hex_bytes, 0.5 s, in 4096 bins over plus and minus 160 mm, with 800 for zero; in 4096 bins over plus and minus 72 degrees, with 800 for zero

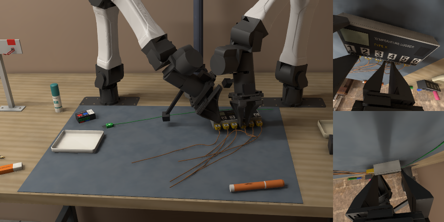R 109 556 1029, 80 60 6, -7 0 100, 59. L 185 563 989, 5 93 -38, 99 0 11, 15. Camera 585, -3 46 89, 100 6 0

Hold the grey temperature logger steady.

80080080080380280657482C8027EA8167E381EEFD
